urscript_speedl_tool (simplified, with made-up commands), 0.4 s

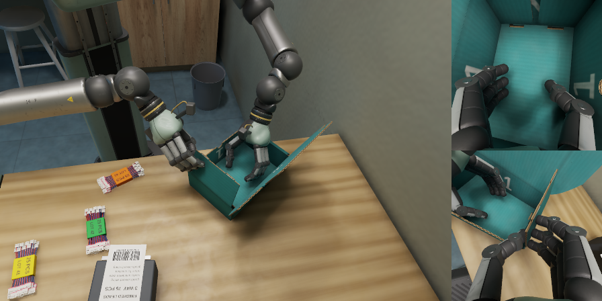R -26 598 447, 64 66 -40, -22 -34 -91, 2, tips 0 -5 144, 23 22 146, 0 14 146, -23 6 146. L 103 688 493, -26 81 -53, -78 15 61, 60, tips 0 39 145, 23 -37 146, 0 -38 147, -23 -38 146. Base. Camera 1515, 7 77 63, 100 -9 0

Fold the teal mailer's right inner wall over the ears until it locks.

right: speedl(in_tool([-0.050, 0.043, -0.006, 0.00, 0.00, 0.00]), a=5)
right: rq_move(251)
right: set_thumb([0.000, -0.017, 0.009])
right: set_index([0.000, 0.009, 0.002])
right: set_middle([0.000, 0.006, 0.001])
right: set_ring([0.000, 0.008, 0.001])
left: speedl(in_tool([0.001, 0.001, 0.000, 0.00, 0.00, 0.00]), a=5)
left: rq_move(128)
left: set_thumb([0.000, 0.000, 0.000])
left: set_index([0.000, 0.000, 0.000])
left: set_middle([0.000, 0.000, 0.000])
left: set_ring([0.000, 0.000, 0.000])
set_base([0.000, 0.000, 0.000])
